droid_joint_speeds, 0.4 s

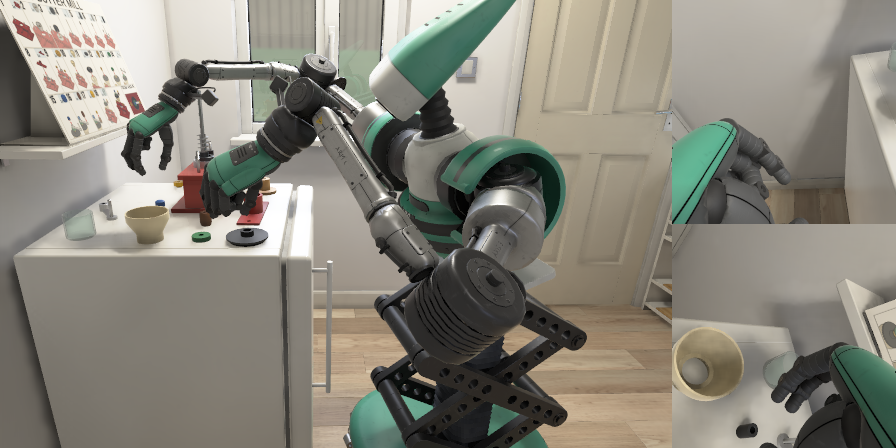R joints -24 137 48 83 115 -52 -6, 669 -240 991, 10 -17 -98, 85 53 0, 34, tips 15 22 124, 24 72 125, 6 71 125, -10 40 66, -21 39 60. L joints 92 50 -44 125 67 -92 79, 519 98 991, 7 -42 -91, -99 -13 -1, 18, tips 15 -23 124, 15 -70 126, 7 -43 74, -10 -40 66, -22 -39 60. Torso joints 115. Base. Camera 539 794 1219, -25 -90 -35, -96 27 2

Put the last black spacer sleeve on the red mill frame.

[-0.45, 0.07, -0.01, -0.29, 0.00, 0.31, -0.21, 0.65, 0.000, 0.000, 0.000, 0.000, 0.000, 0.000, 0.000, 0.000, 0.000, 0.000, 0.000, 0.000, 0.000, 0.000, 0.000, 0.00, 0.00, 0.00, 0.00, 0.00, 0.00, 0.00, 0.80, 0.000, 0.000, 0.000, 0.000, 0.000, 0.000, 0.000, 0.000, 0.000, 0.000, 0.000, 0.000, 0.000, 0.000, 0.000, 0.000, 0.000, 0.000, 0.000]
